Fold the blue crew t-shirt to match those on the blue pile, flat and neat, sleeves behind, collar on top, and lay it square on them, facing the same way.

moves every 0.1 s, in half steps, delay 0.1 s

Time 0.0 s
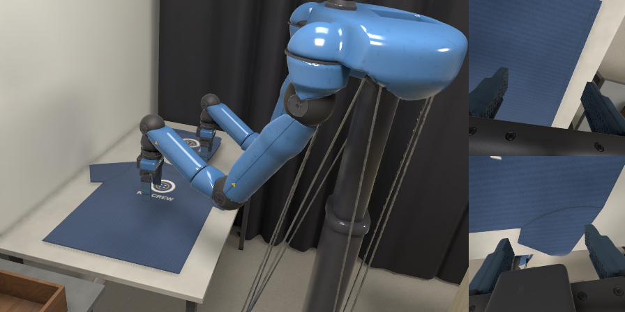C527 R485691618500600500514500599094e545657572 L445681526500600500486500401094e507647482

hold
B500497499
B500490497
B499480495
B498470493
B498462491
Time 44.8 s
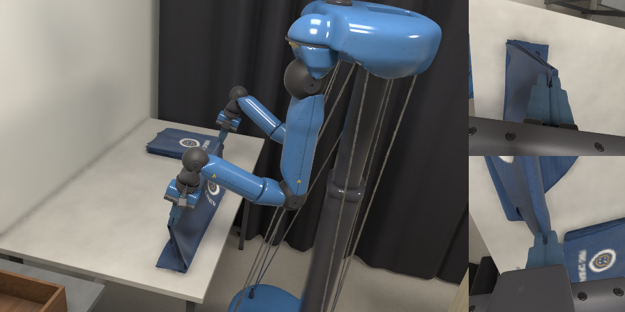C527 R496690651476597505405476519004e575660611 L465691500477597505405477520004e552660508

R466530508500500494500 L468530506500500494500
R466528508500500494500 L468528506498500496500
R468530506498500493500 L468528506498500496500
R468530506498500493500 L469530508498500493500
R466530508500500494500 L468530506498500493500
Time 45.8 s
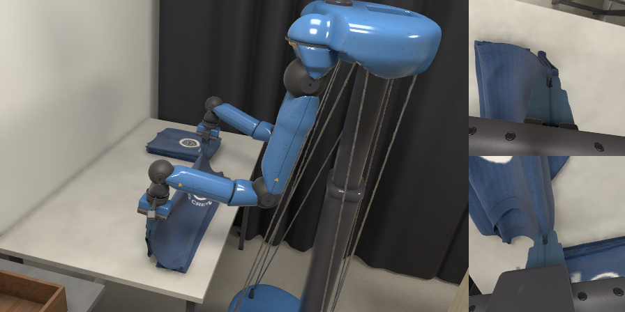C527 R479706655488599502403487519004e558659619 L448707504488599503403488520004e534659506

R485516502500500497500 L486514504
R490512502 L487512502499500499500
R493508502 L492508501
R496504502 L497504500
R499500501
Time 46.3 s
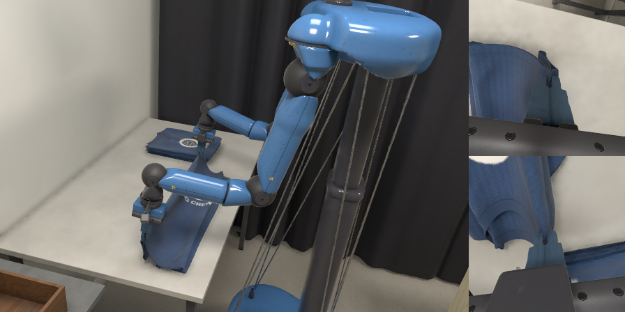C527 R476710655489599502403489519004e555658621 L445710504489599502403489520004e531659506

hold
R500500500500500497500
R500500500 L500498500500500497500
hold
hold
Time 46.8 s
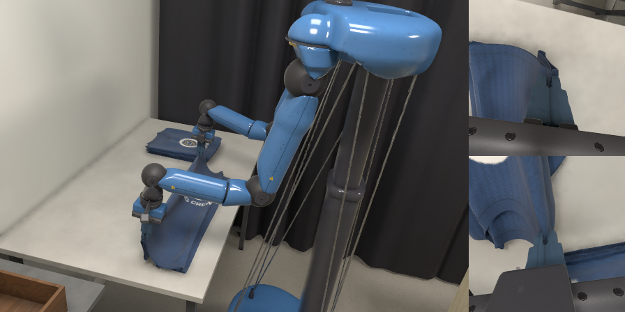C527 R476710655490599502402490519004e554658621 L445710504490600502403490520004e530658506

hold
hold
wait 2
R500498500
Re500508500 Le500508500
Re500518500 Le500518500
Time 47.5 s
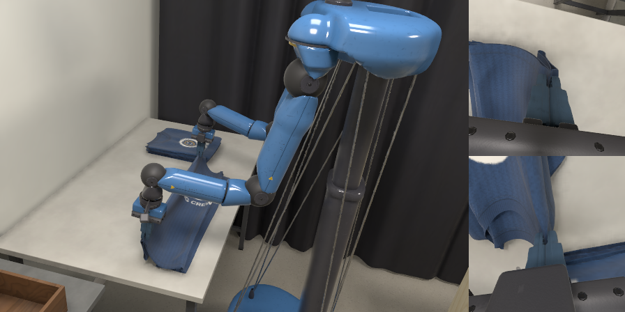C527 R476710655490599502402490519004e554658621 L445710504490600502403490520004e530659506

Re499524501 Le499524499
Re499528501 L500496500e497528500
Re496534502 Le494534500
Re495536503 Le493536499
Re493536505 Le493536499
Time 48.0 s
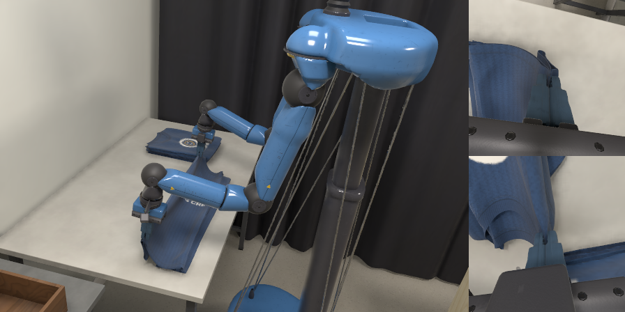C527 R476710655490599502402489519004e554667621 L445710504490599502403490520004e529667506

Re492536503 Le492536501
Re492536503 Le490536499
Re492532503 L501500499e490532499
Re492526503 Le493528499
Re495520503 L499500499e493520499
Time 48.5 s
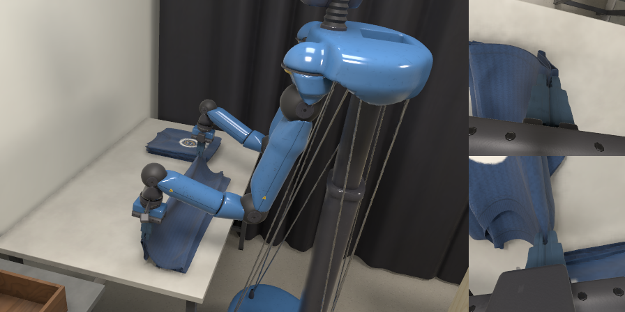C527 R476710655490599502402490519004e552674622 L445710504490599502403490520004e527675506

R501500501 Le496514499
L500500500
hold
R500500500
hold
hold
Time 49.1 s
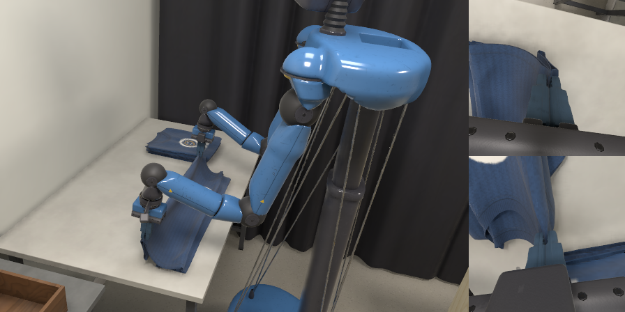C527 R476710656490599502402490519004e551677623 L445710504490600502403490520004e526678506

hold
R500502500 L497502500
R497504500 L497504500
R493508502499500499500 L493508502499500499500
R489510504500500497500 L490512502500500497500
R483514504500500494500 L485516502498500496500
R480520504500500494500 L479518503498500496500
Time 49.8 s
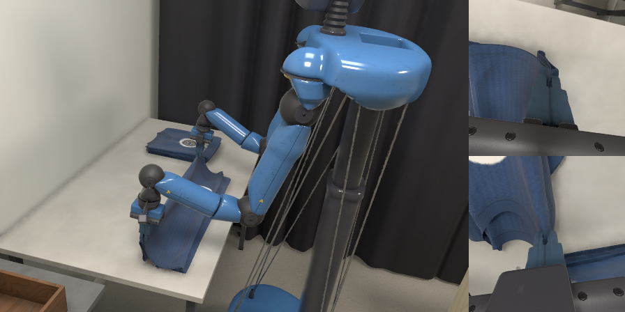C527 R475711656491600502402491519004e549677623 L444712505492600502402491520004e525678506

R476524506500500494500 L473522506498500493500
R473526506498500493500 L472526507498498493500
R471526506498500493500 L471526506498500493500
R469526508498500493500 L471526506499500492500
R468526506499500492500 L469524508499500492500
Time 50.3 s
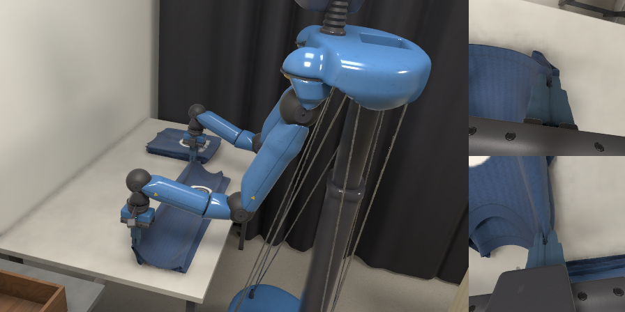C527 R468718657497600500402497519004e542674626 L437718506498600500402498520004e516675507

R468524506499500492500 L468524506498500493500
R468524506498500493500 L468524506498500493500
R466522508500500494500 L468524506498500493500
R466522508500500494500 L466522508498500493500
R466522508500500494500 L466522508500500494500
